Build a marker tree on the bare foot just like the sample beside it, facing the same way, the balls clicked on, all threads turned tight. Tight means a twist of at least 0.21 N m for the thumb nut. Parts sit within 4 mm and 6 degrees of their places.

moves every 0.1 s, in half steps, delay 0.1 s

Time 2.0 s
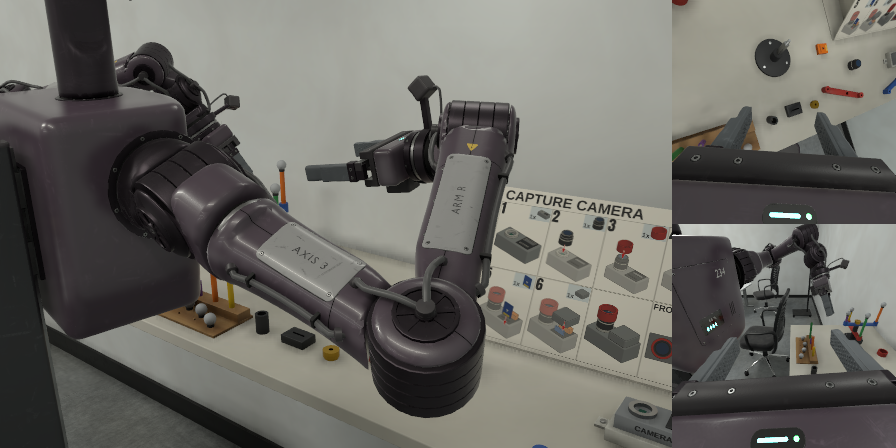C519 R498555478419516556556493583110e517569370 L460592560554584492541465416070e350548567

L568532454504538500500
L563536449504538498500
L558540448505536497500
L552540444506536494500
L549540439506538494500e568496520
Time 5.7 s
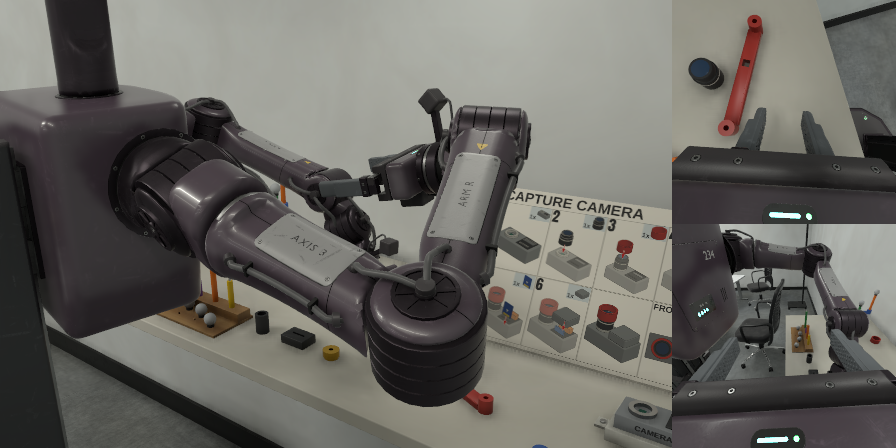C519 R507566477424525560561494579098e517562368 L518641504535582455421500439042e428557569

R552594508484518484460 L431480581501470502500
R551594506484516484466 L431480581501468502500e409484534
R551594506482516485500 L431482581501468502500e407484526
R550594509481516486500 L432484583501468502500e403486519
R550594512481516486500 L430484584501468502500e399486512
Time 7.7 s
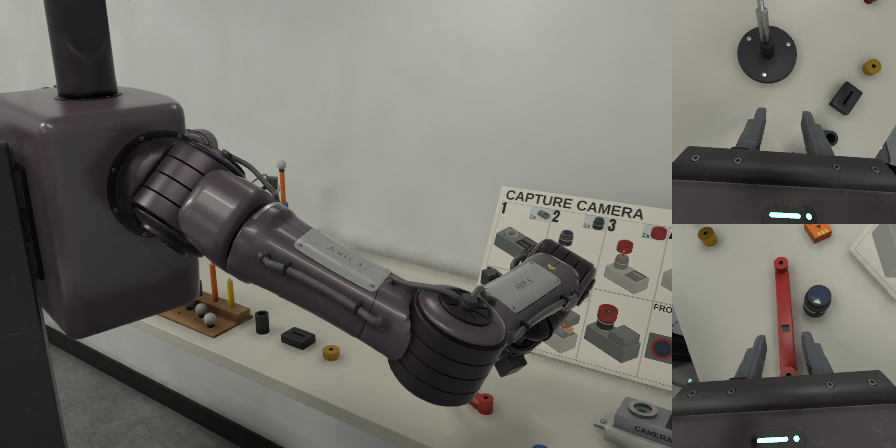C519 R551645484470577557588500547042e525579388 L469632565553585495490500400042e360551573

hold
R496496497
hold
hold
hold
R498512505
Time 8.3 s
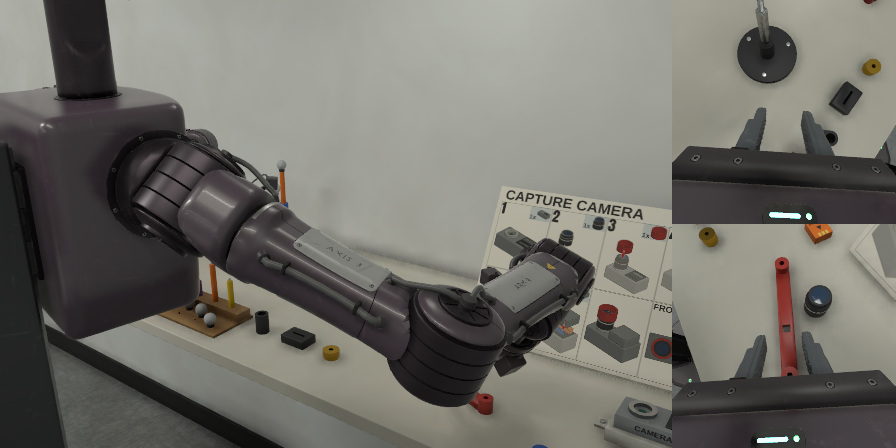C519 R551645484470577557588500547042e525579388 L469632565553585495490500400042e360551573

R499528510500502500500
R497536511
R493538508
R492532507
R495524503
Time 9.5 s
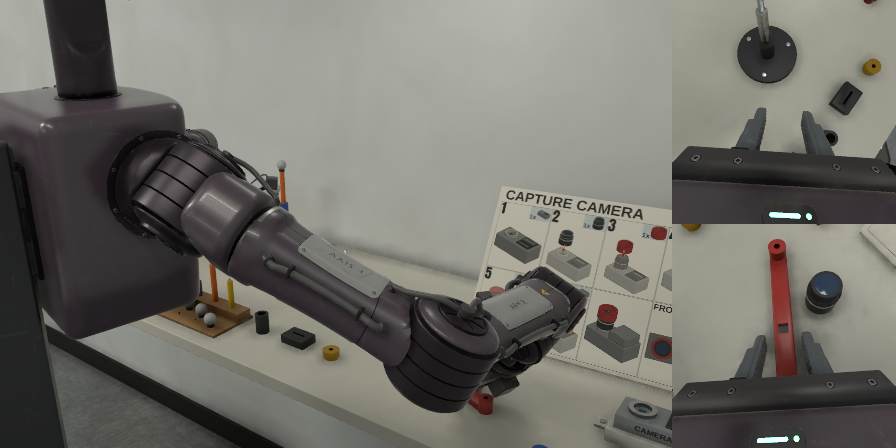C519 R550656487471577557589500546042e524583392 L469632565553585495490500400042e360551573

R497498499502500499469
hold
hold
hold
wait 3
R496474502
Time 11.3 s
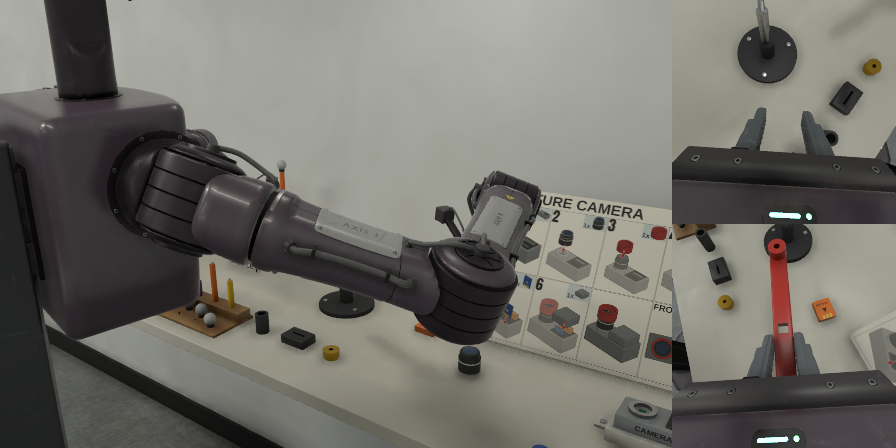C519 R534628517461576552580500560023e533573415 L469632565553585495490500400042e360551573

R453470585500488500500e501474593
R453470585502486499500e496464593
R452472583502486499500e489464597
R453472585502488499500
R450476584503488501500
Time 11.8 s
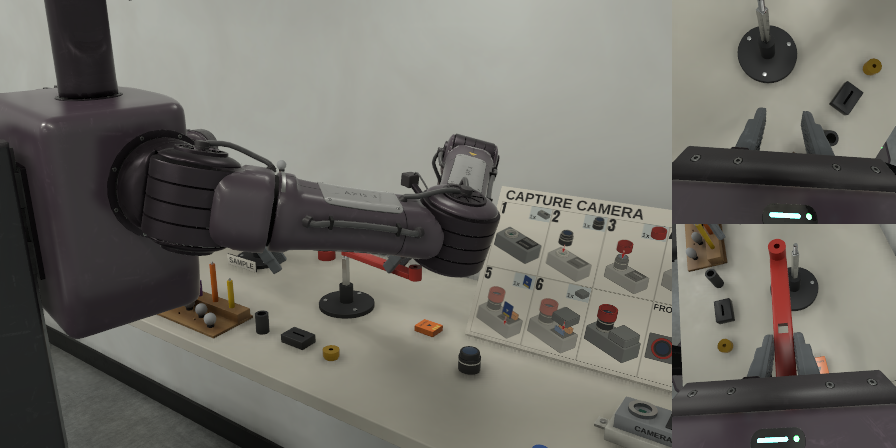C519 R522620542455577546571500570023e531564441 L469632565553585495490500400042e360552573

R448480583503488501500e459460604
R449486582500488500500e443454609
R454494573502490499500
R457506558502494499500
R468510538502496499500
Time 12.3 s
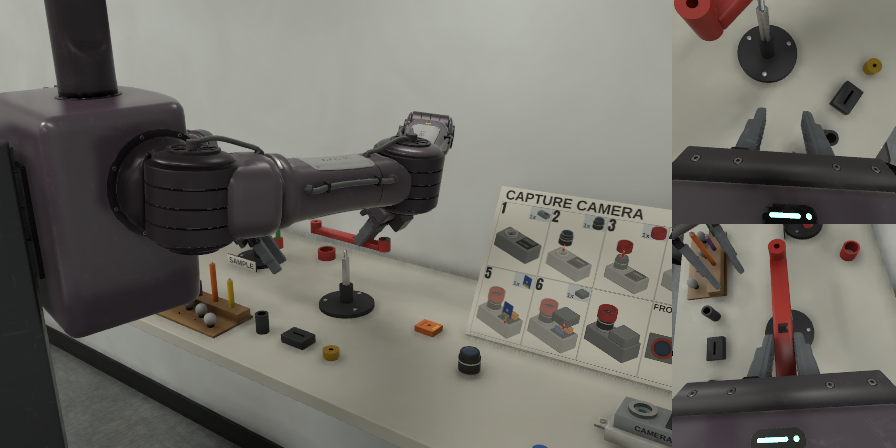C519 R508617565451577541563499577023e517556467 L468632566553585495490500400042e360551573

R480512518
R491506505
hold
hold
hold
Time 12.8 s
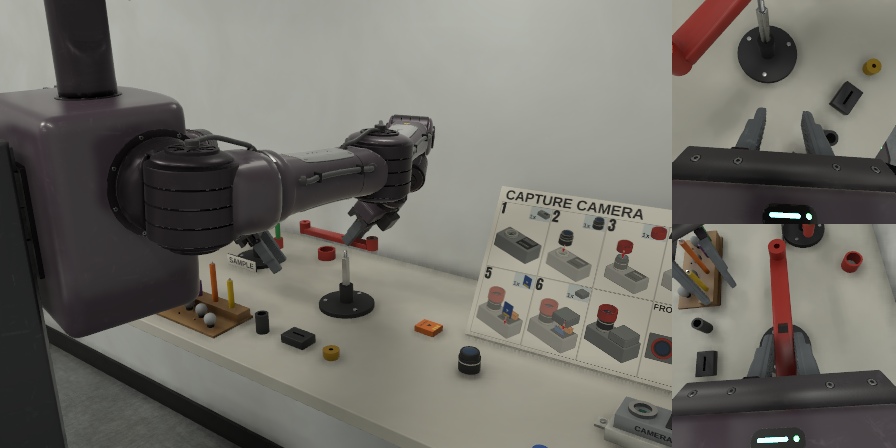C519 R505620570451577541562499578023e513556471 L469632565553585495490500400042e360551573

hold
hold
R495498491
R496498489
hold
hold
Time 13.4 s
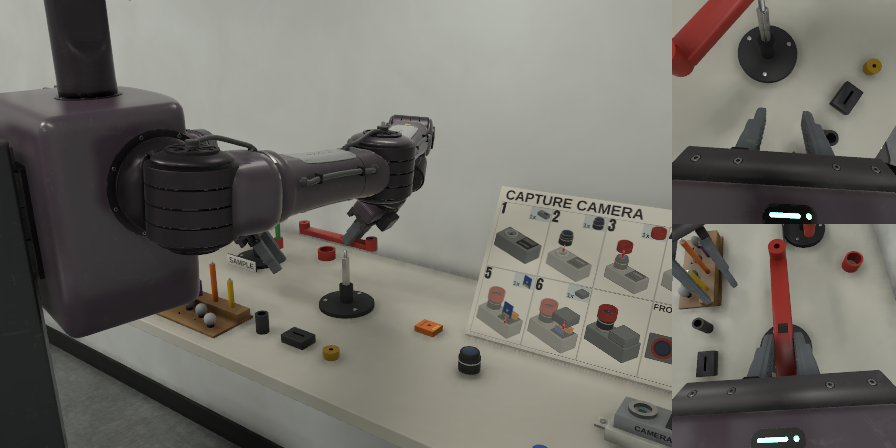C519 R505620570451577541562499578023e515556470 L468632566553585495490500400042e360551573

hold
R497510495
R499522494499498503500
R501526493
R499524494
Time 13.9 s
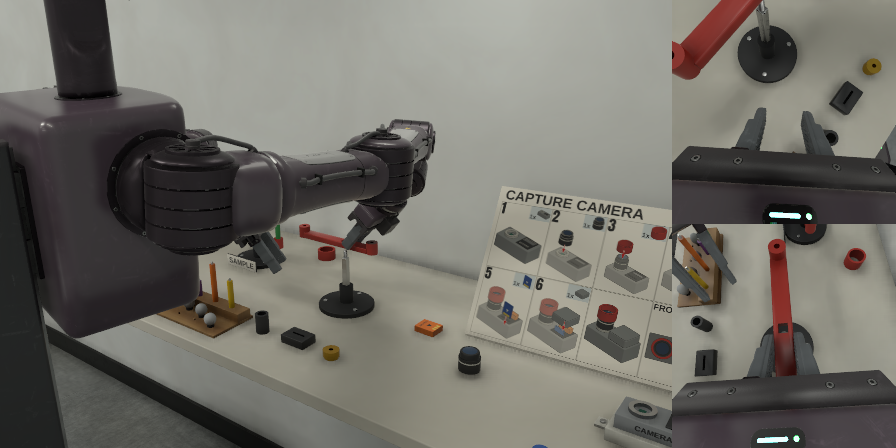C519 R505623569449576540562500579023e512558472 L468632565553585495490500400042e360551573

R498530492
R499536494
R499540494
R497544495e489514506
R497540495
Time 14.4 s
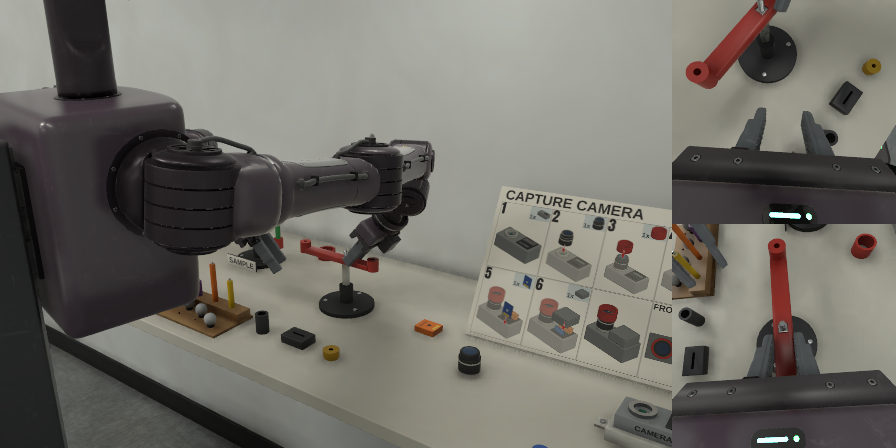C519 R505634569449576540562500579023e510562473 L468632565553585495490500400042e360551573

R497538495502500499500
R497534495
R497528495e488512507
R497514495
hold
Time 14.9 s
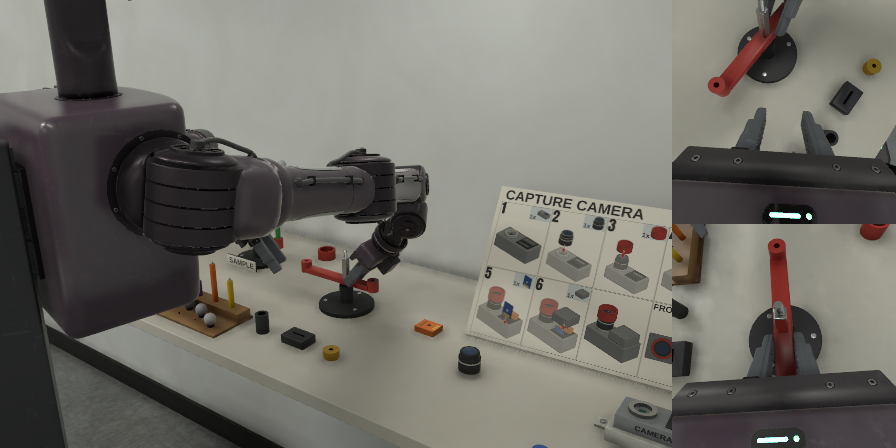C519 R505644569450577540562499579023e508565474 L468632565553585495490500400042e360552573

hold
R497500495500500500514
hold
hold
hold
hold
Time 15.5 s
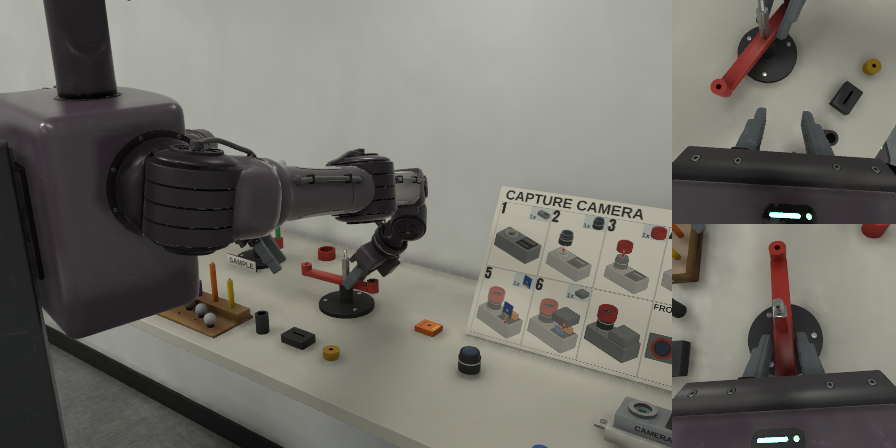C519 R505644569450577540562499579037e508565474 L468632566553585495490500400042e360552573

hold
R504488486 L496494505500498500500
R515470478500502500500 L488486520500494500500
R517454464500506500500 L480482543500490500500
R510440451500510500500 L477486567500484500500
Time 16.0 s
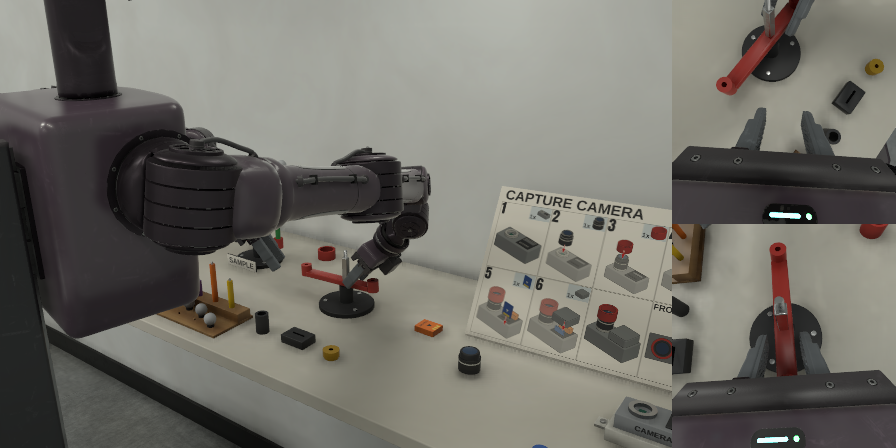C519 R507640567450577541563499578037e516563467 L467630569553585496493500400042e357551571

R490444444497516499507e564506417 L479492582502480499500
R460462447496522497500e545534416 L483496585502480499500
R434482454496528497500e529546427 L483502582500482500500
R419498460496530497500 L485506572500484500500
R408510466497530499500 L488510557500486500500
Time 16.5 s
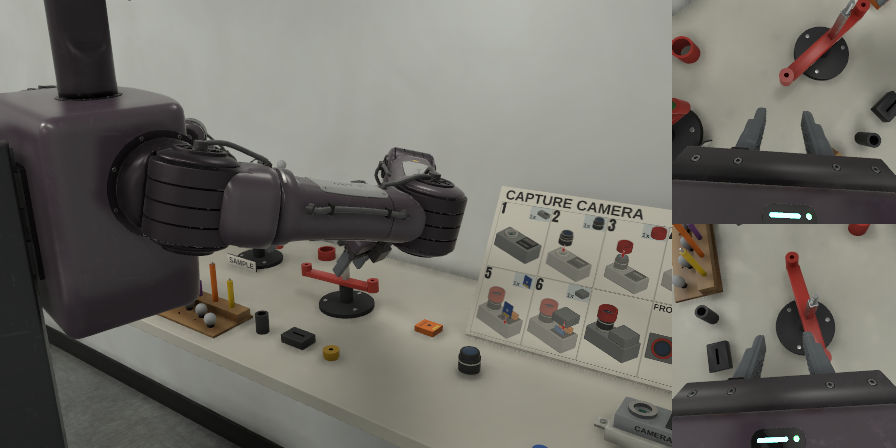C519 R498630554461579548578500563044e528570445 L462629592553585505511499401042e355551570

R406518470497530499500 L492512539501490502500
R407524471496528497500 L497510520
R409526472496528497500 L498504505502498499500
R412526473497528499500
R420524475497524499500
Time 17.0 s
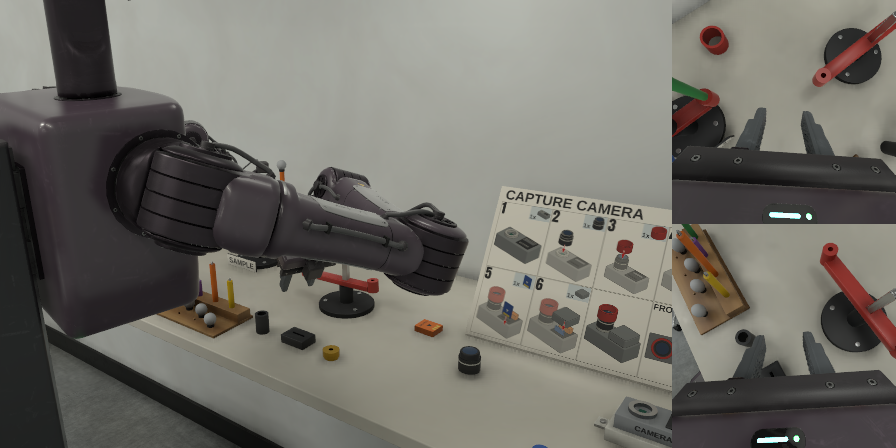C519 R473636547478581554592500539044e525580444 L461632600552585509517500401042e355552571

R438524479497520499500
R460522485500514500500
R476518490500508500500
hold
hold
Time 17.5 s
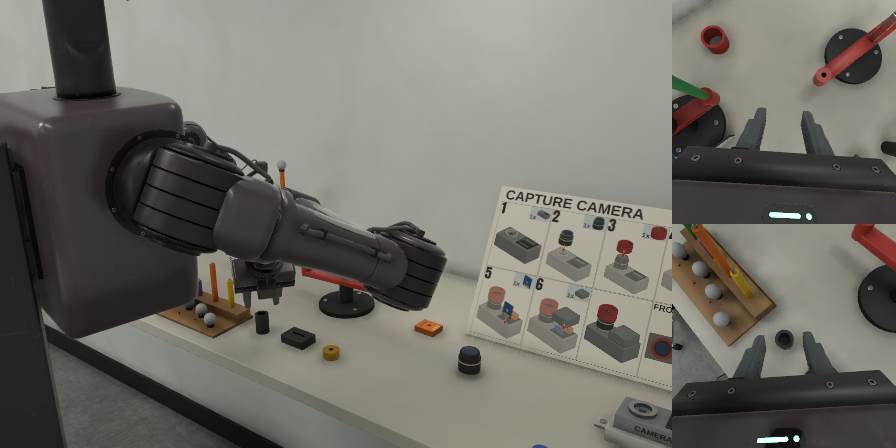C519 R460642543486582556597500525044e520585447 L461632600552585509517500401042e356552571

hold
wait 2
R502498499 L502498495
hold
R502500499
hold
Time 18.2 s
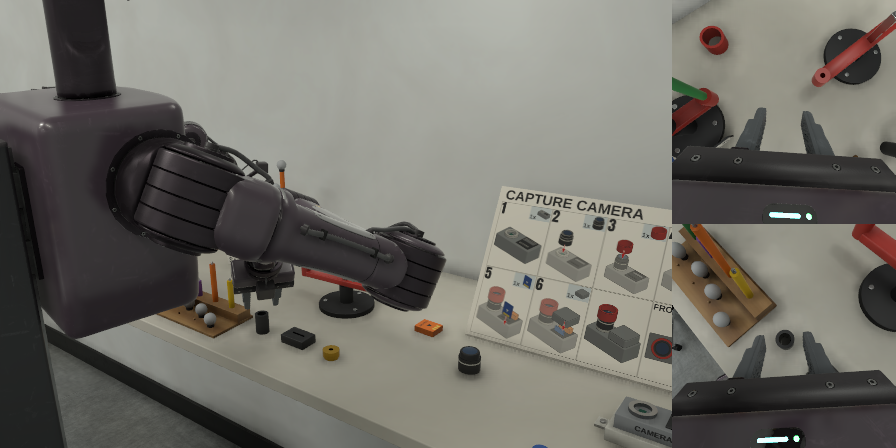C519 R460642544486582556597500525044e521585448 L461632600552585509517500401042e356552571

hold
R498514501
R496530505
R495536507
R498536508
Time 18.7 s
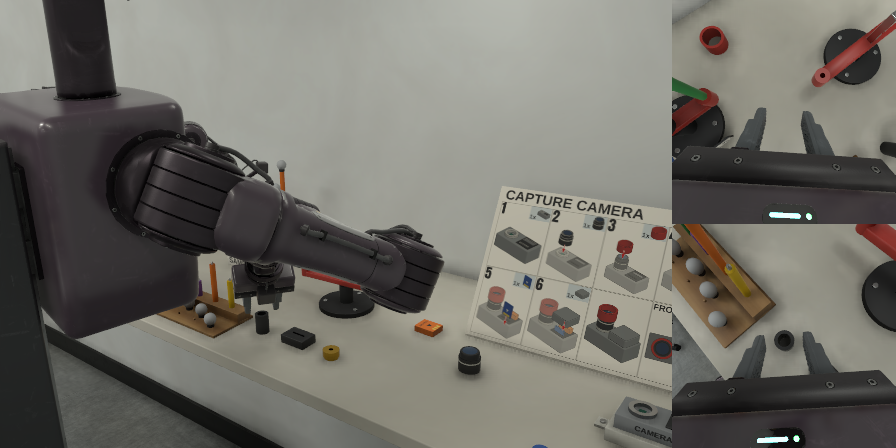C519 R460647545486582555597500525044e519587448 L461632600552585509517500401042e356552571

R498532505
R497522504 L500496496
R498510501
hold
hold
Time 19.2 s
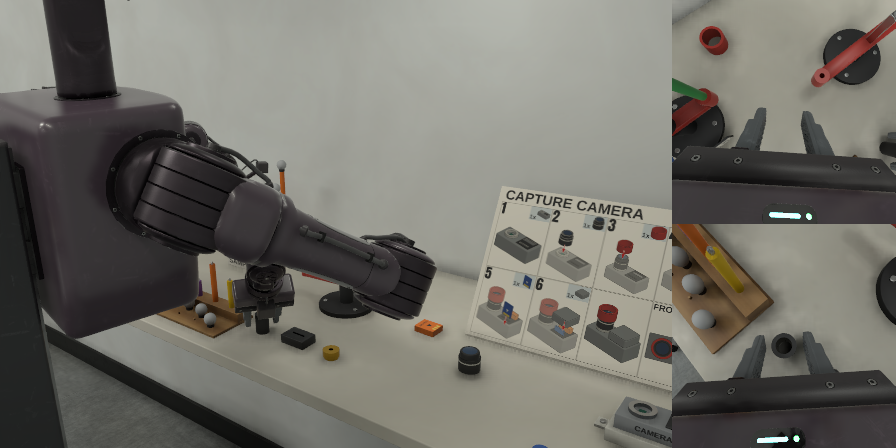C519 R459653547486582555597500525044e518589448 L461632599553585509517500401042e356552571

R501498497500500500460
R501498497500500500460
R501498497500500500460
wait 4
R498500496500500500461
hold
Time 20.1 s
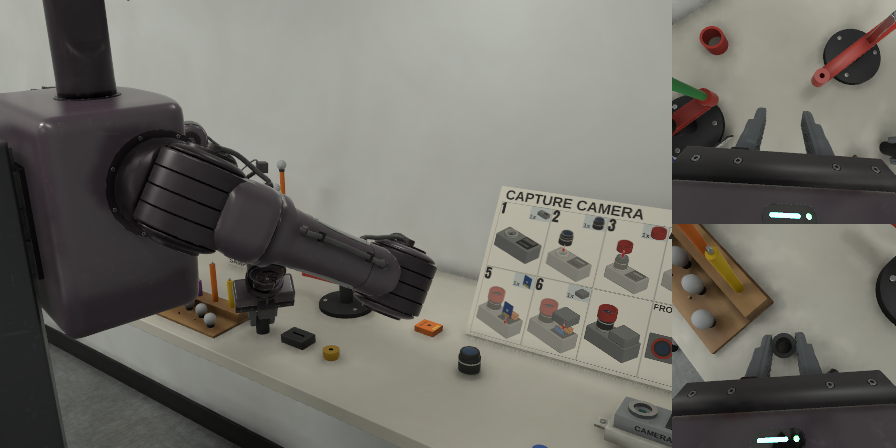C519 R459653547486582555597500525026e518589448 L461632599552585509517500401042e356552571

hold
hold
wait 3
R502474499
R507446501
R522422511500504500500
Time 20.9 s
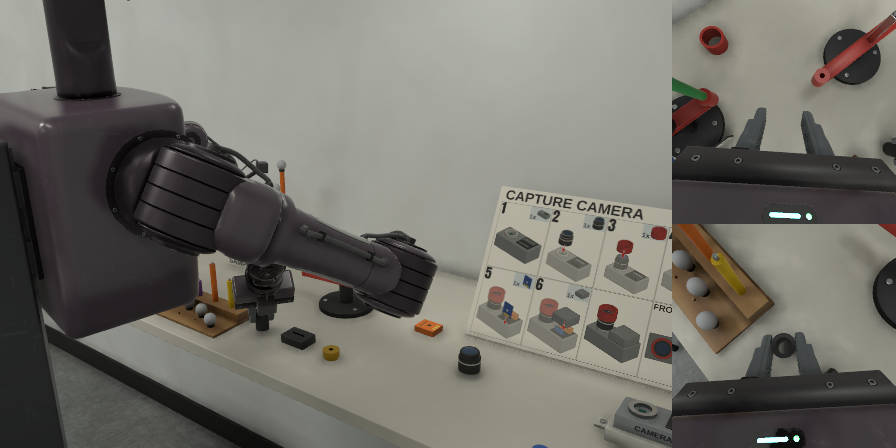C519 R460648547485582555597500525026e519587449 L461632599552585509517500401042e356552571

R537412521500508500500
R554416532500510500500
R570430539500512500500
R577442545500514500500
R582450546500514500500
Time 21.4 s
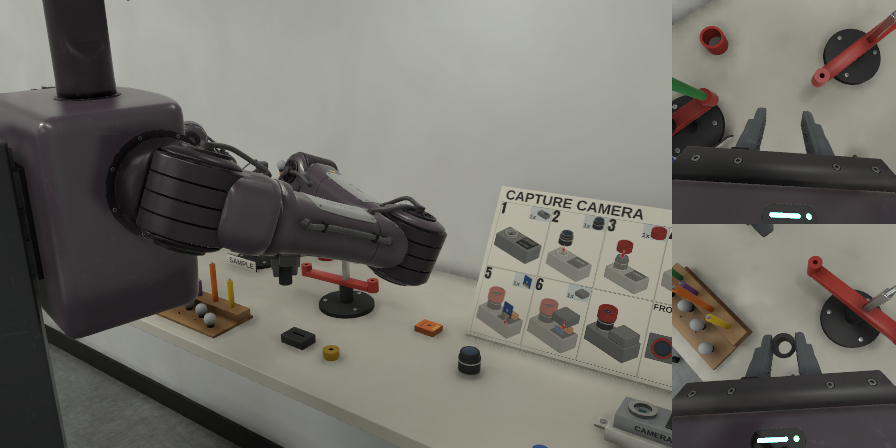C519 R476627556491582556599500515026e522576454 L461632599552585509517500401042e356552571

R584454550502514499500
R584460550502516499500
R576466547500514500500
R566474541500512500500
R547486531502510499500
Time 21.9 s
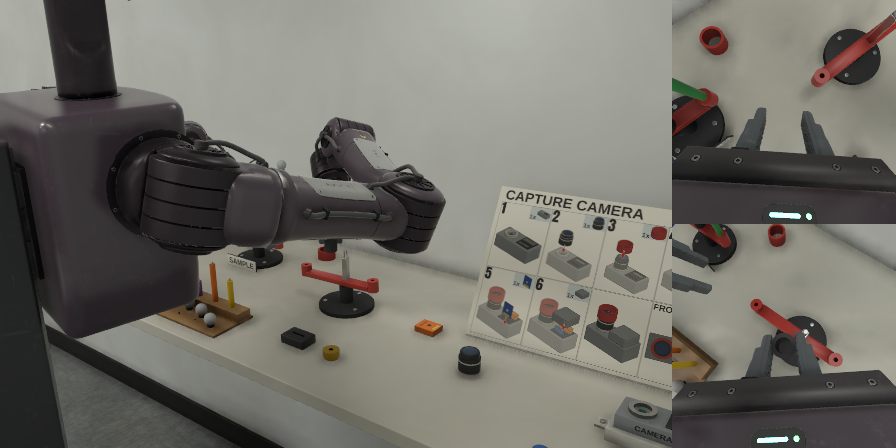C519 R498618570498582557600501502026e521568459 L461632599552585509517500401042e355552571

R528496521502506499500
R514498508
hold
hold
hold
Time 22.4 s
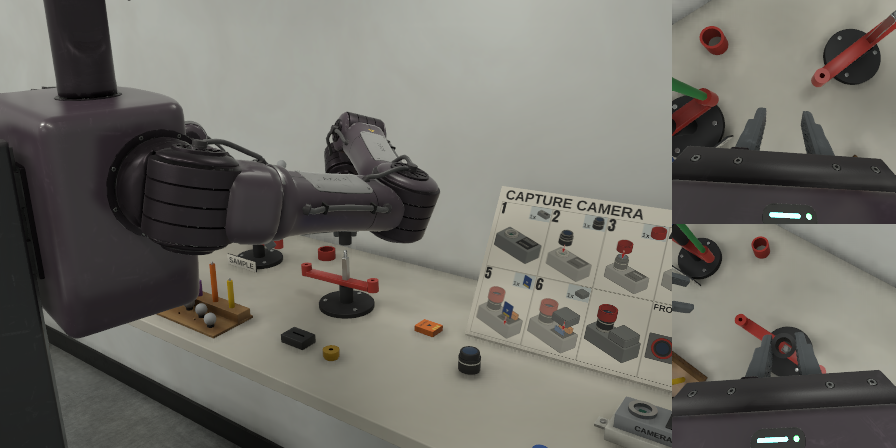C519 R502617573500582557600500499026e520566461 L461632599553585509517500401042e355552571

hold
hold
R499510498
R498522496
R498522496
R500520496
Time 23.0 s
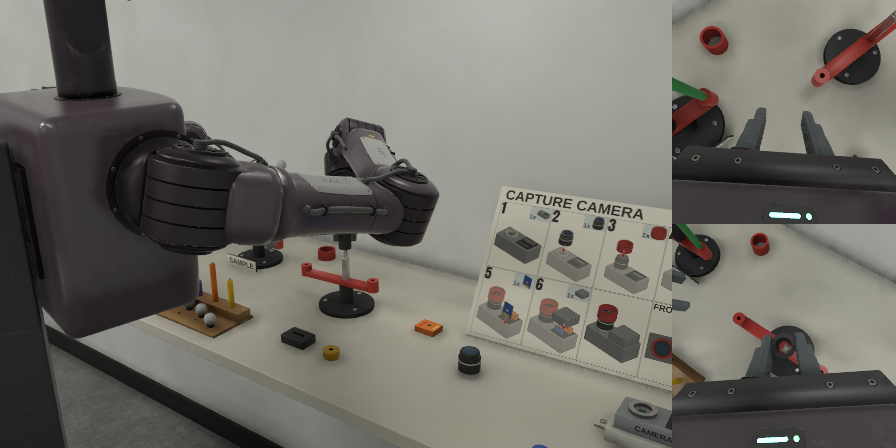C519 R502621574500582557600500499026e520568461 L461632599552585509517500401042e355552571

R500526496
R501532497
R501534497
R498536496
R498536496
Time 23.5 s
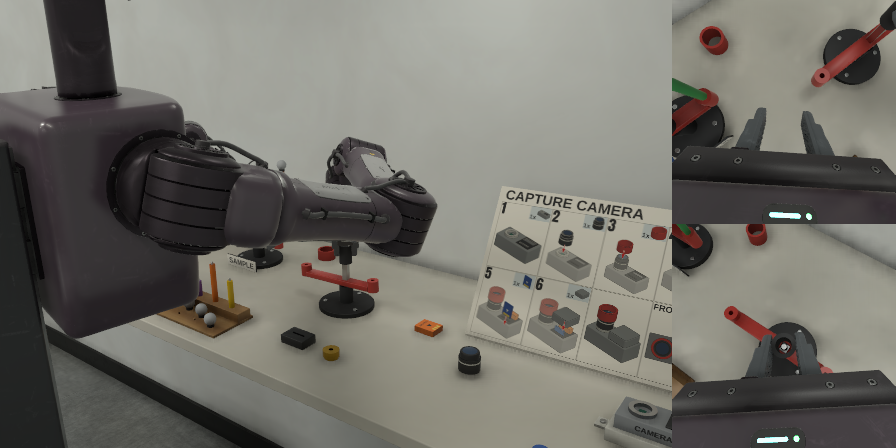C519 R502630574500582557600500499026e519572460 L461632599552585509517500401042e355552571

R500534496
R500532496
R501526497
R499512498
R498502496
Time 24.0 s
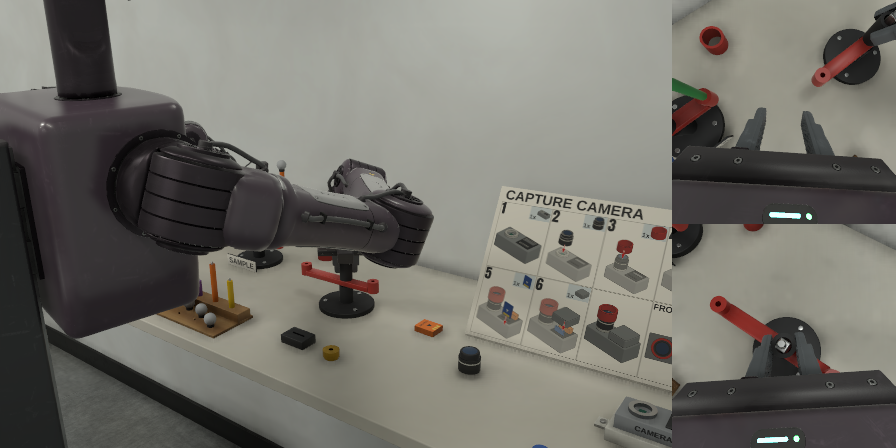C519 R502638574500582557600500499026e518575460 L461632599553585509517500401042e355552571

hold
hold
R498502496500500500513
hold
hold
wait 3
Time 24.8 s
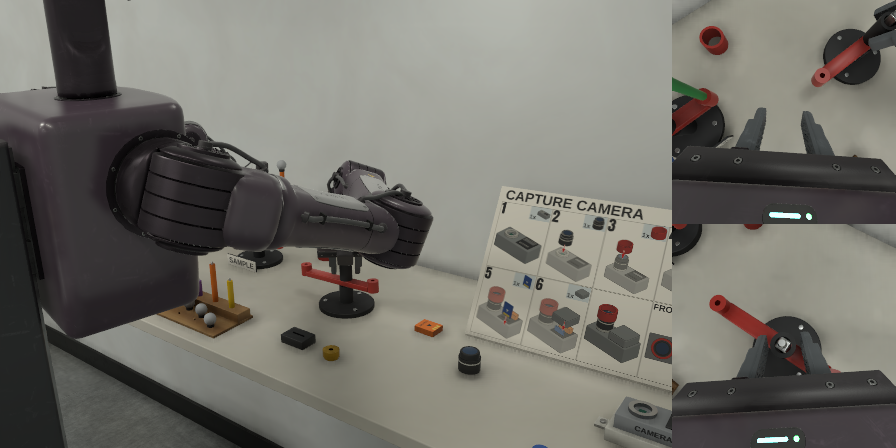C519 R502638574500582557600500499039e518575460 L461632599552585509517500401042e356552571

R500486488
R501466472
R505446454498502501500e523492471
R511432437497506504500
R519432421496510505500
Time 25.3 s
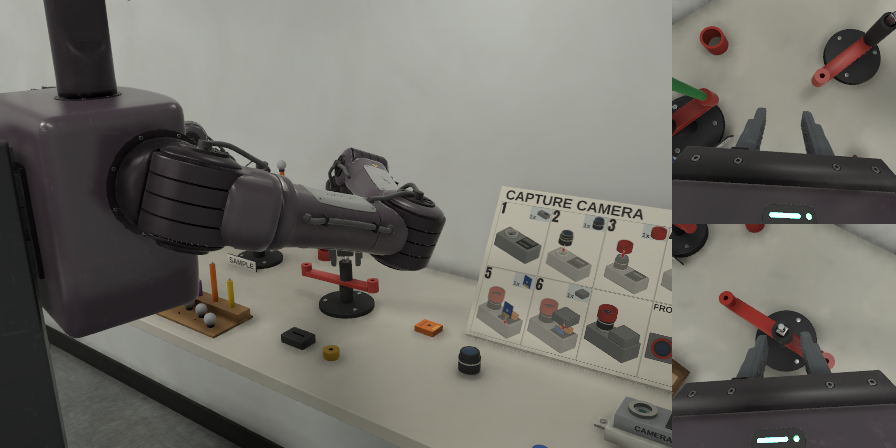C519 R503628565501582557600501497039e523574453 L461632599553585509517500401042e355551571

R530442413493514508500
R542462411491522512500
R551488410488528516500
R557508412487530518500e524492439
R560516414489530517500e523484437
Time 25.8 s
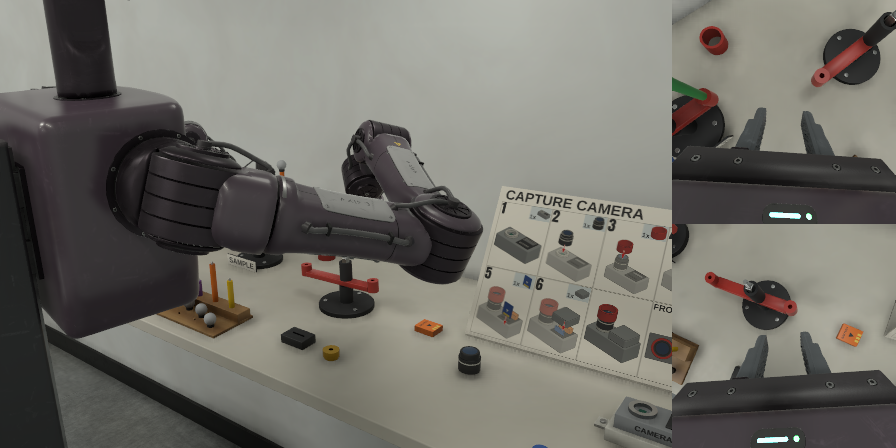C519 R515621541502587549596512475039e531571436 L461632599552585509517500401042e356552571

R560516417489532517500e520478437
R558518418489532517500e515480439
R558516418488532516500e512476443
R560518417487532514500e510474447
R558516418489532513500e504486445
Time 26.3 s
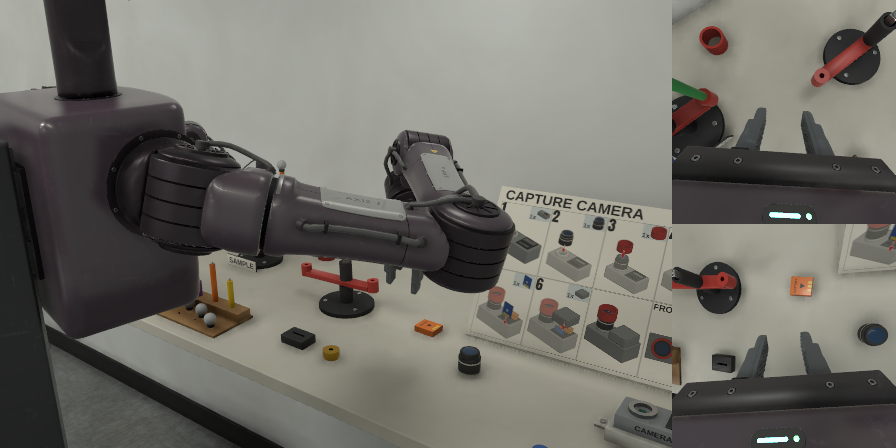C519 R531626518501592539581522446039e535565418 L461632599552585509517500401042e355552571

R558516418489534513500e500496450
R560518417489534513500e498494455
R558516418491534512500e497488454
R558516418490534510500e498482458
R558516418490534510500e496486463
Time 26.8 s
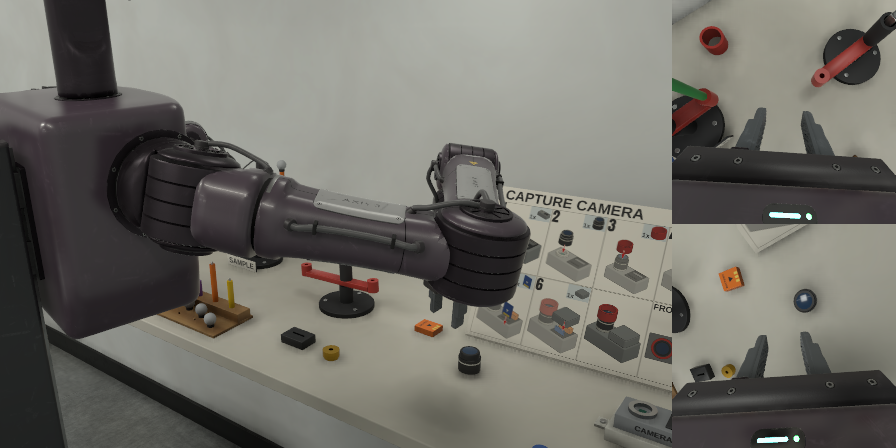C519 R546630498501595531559524423039e535563405 L461632599552585509517500401042e355552571

R558516418490534510500e495492471 L499498498
R558518418489534508500
R558518418488534507500e496492480
R558516418488534507500e498482483
R558516418489534506500
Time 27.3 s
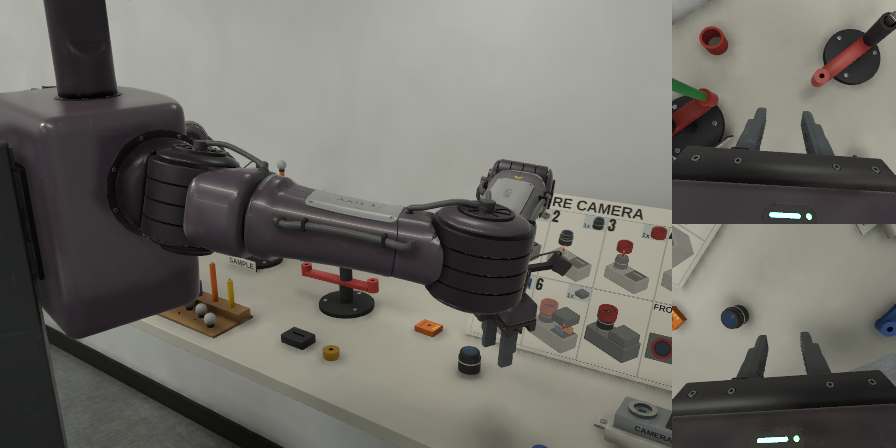C519 R562635476501598520528519406039e533560395 L461632599552585509517500401042e356551571

R557516421489534506500
R556516419489536506500
R559514420490536503500
R558516418489536501500
R556516419488536502500e503488510
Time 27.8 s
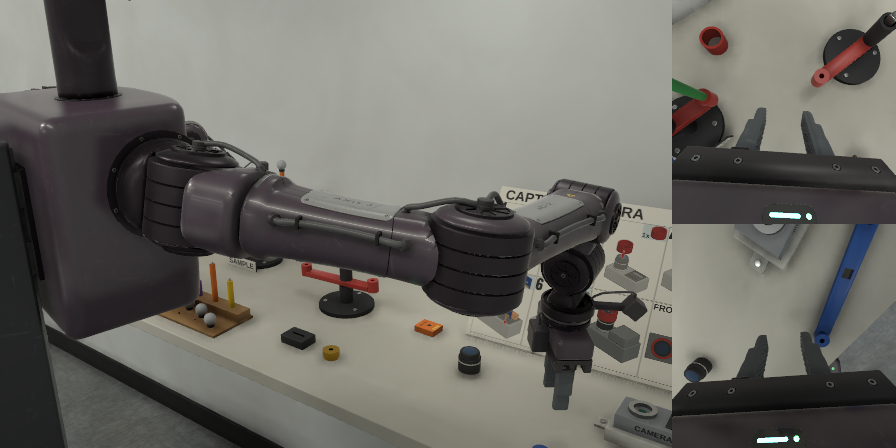C519 R580640451501600509490509401039e531558391 L461632599552585509517500401042e356552571

R553518426488532502500e506478519
R549516435491530500500e510482522
R536518446494524501500e507492521 Le506498506
R522518465496514500500
R510516481496508500500
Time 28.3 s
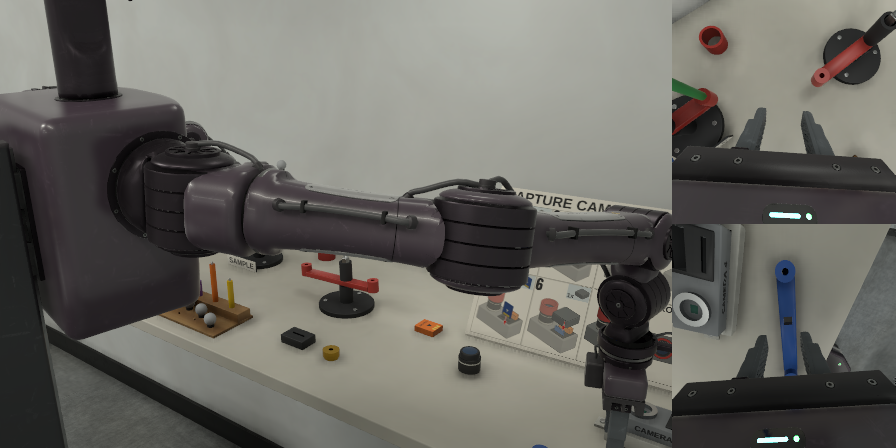C519 R592646435500600501466501406039e533555394 L461632599552585509517500401042e356551571

R502508492
hold
hold
hold
hold
hold
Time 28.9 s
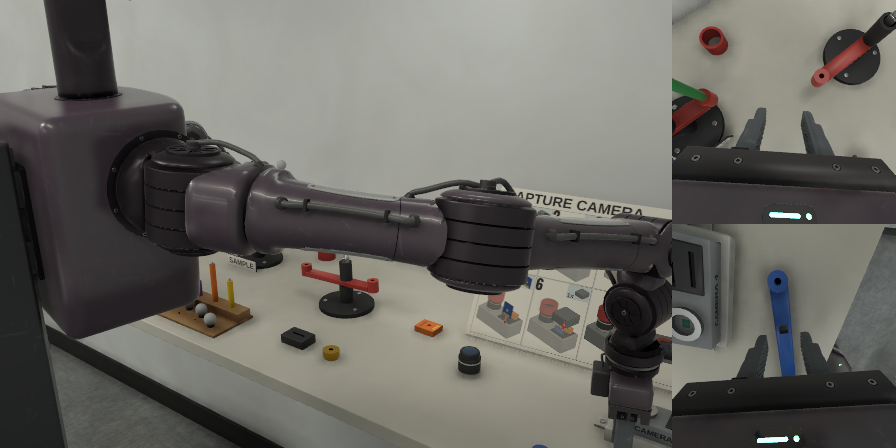C519 R592647434500600500464500407039e533555395 L461632599552585509517500401042e356551571

R496498500
hold
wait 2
R497512499502498499500
R497528499
R499536498500498500500
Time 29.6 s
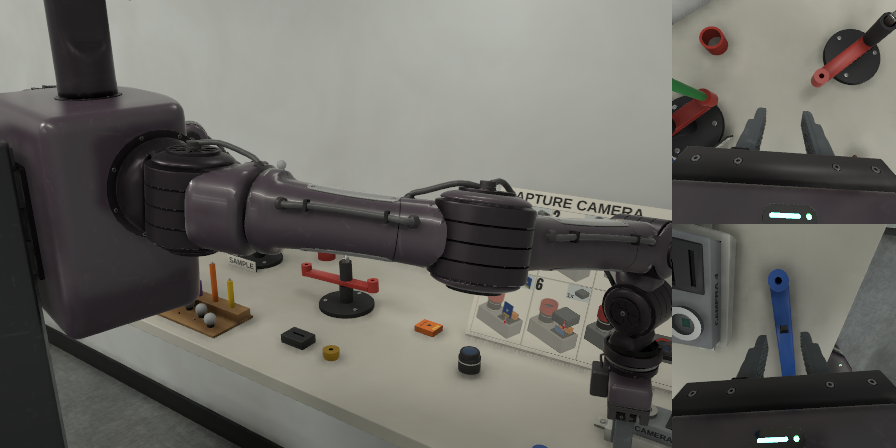C519 R592649434500600500465500406039e533557395 L461632599552585509517500401042e356551571

R500536500
R499530498
R496520497
R497510499
hold
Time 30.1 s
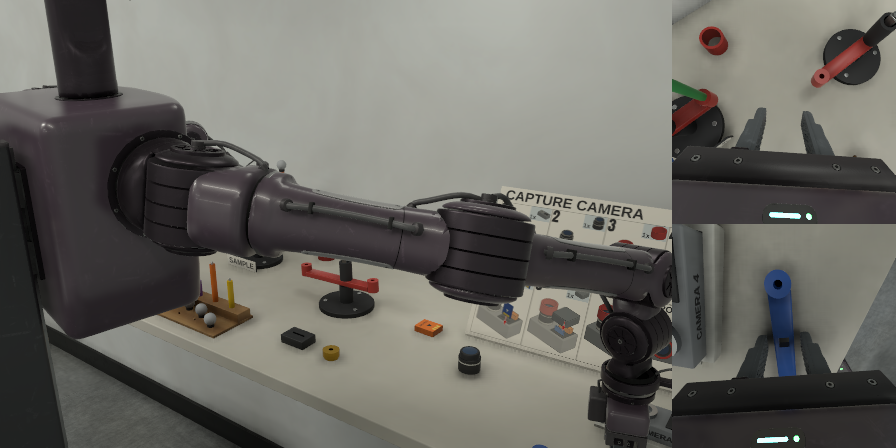C519 R592657434500600500466500406039e534560398 L461632599552585509517500401042e356551571

hold
R498498496500500500461
hold
hold
R497498499
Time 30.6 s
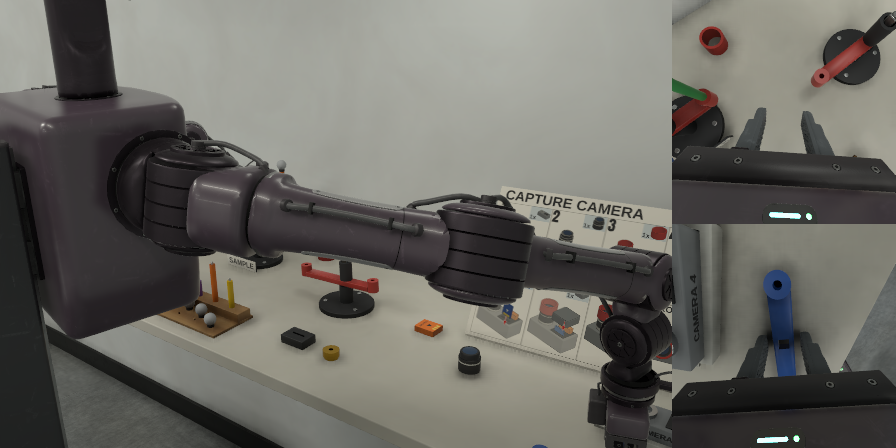C519 R592658434500600500466500406033e534560398 L461632599552585509517500401042e356551571

hold
hold
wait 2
R496484502500504500500 L509478491500498500500
R495470503500508500500 L521456480500496500500
R494464506500518500500 L535440465500492500500
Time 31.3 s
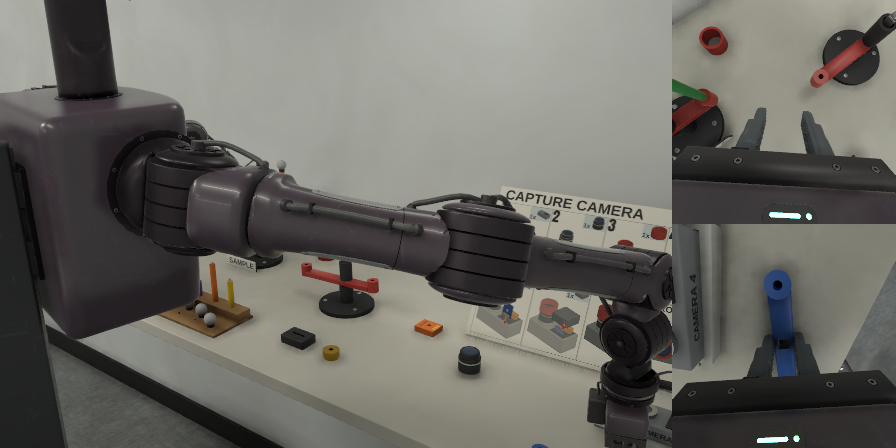C519 R592656434500600500464500407023e533559397 L463629598552585510518500402042e356551571

R492466511500528500500 L547432449500490500500
R490470515500532500500 L556430444500488500500
R490474515500534500500 L557434446500488500500e563470523
R488474516500536500500e503488505 L554442450500490500500e567470523
R488474516500536500500e501482506 L547452456500490500500
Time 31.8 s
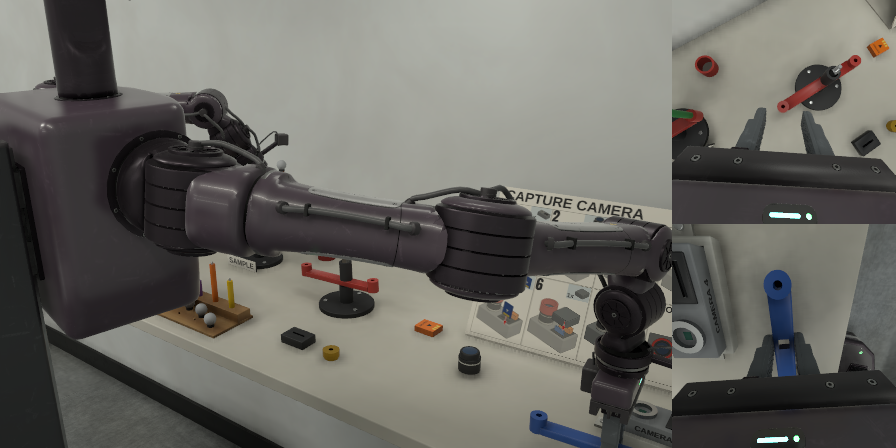C519 R590648438500600500439500421023e533556396 L477611584551585515528500404042e368545576

R488476516501536502500e501482511 L536472466
R488478516501536502500e502486512 L526486481500496500500
R486478517500536500500e507484512 L512494493
R486478517500536500500e506484511
R486476517500536500500e504484511
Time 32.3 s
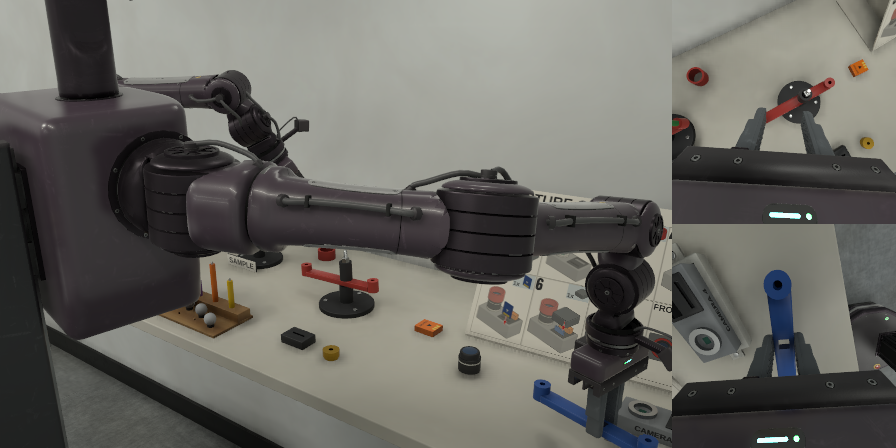C519 R588642442500600500415500447023e534551396 L485605578550585517532500405042e377542577

R488476516500534500500e504486511
R488478516500534500500e504484511
R488478516500536500500e502480512
R488478516500536500500e502480512
R488478516500536500500e502482512
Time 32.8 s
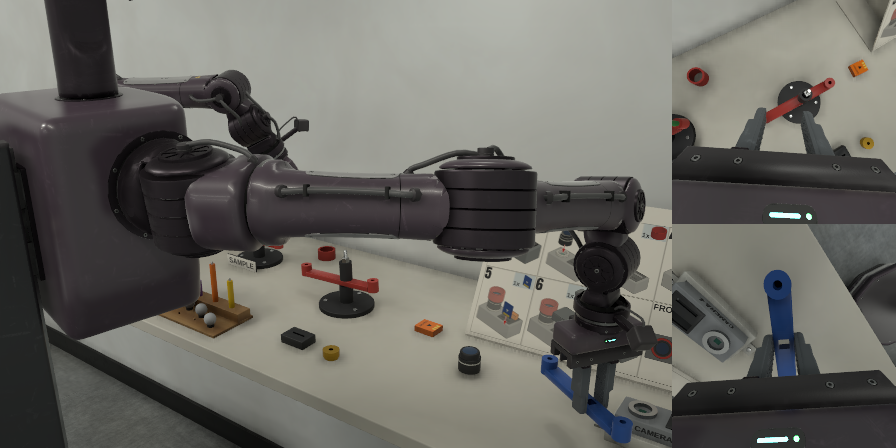C519 R585637447500600500402500479023e534546397 L485606578550585517532500405042e376543577

R488480516500536500500e503482519
R488484516500534500500e503488519
R490486515500532500500e502494512 L497500499
R491490512500528500500
R493496508500520500500
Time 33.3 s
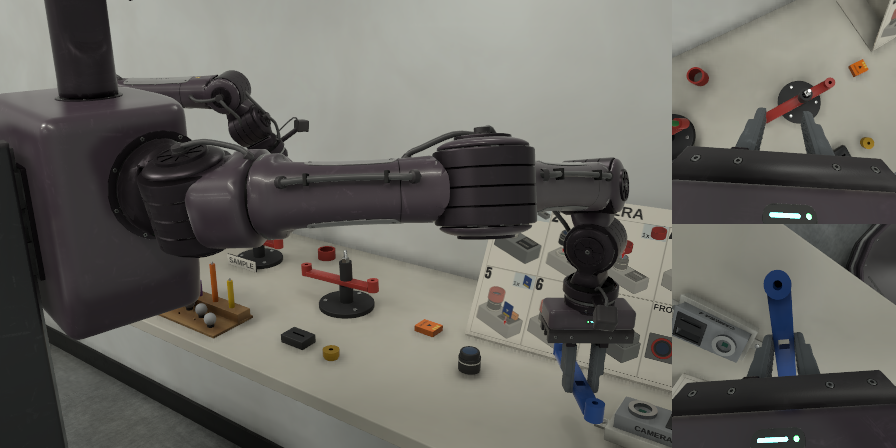C519 R583633451500600500401500511023e534543399 L485606578550585517532500405042e376542577

R493502504500512500500
R496502500
hold
hold
hold
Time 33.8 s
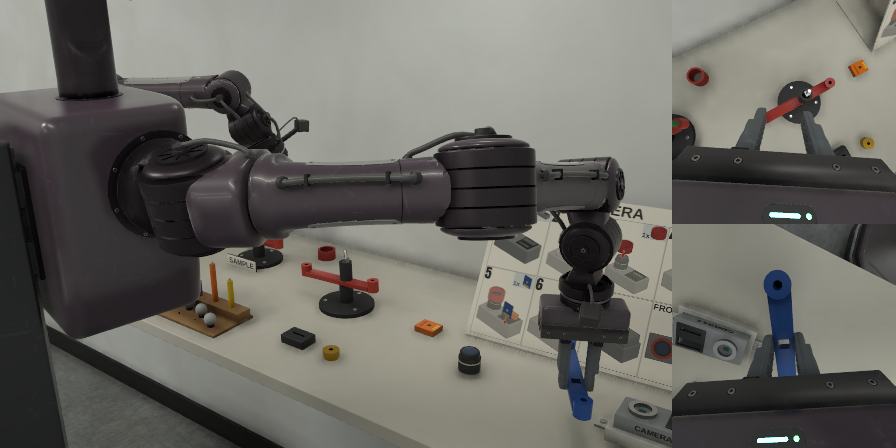C519 R582633452500600500402500519023e534544399 L485606578550585517532500405042e376542577

hold
hold
L496500502
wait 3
B500503502
B498512507
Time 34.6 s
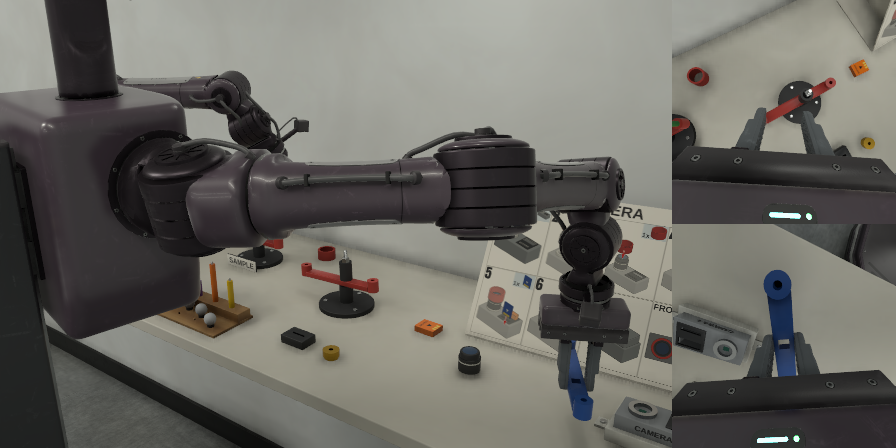C519 R582634453500600500402500519023e534544400 L484606579550585517533500405042e376542578

B496524514
B494536522
B493545528
B492552532
B491556534
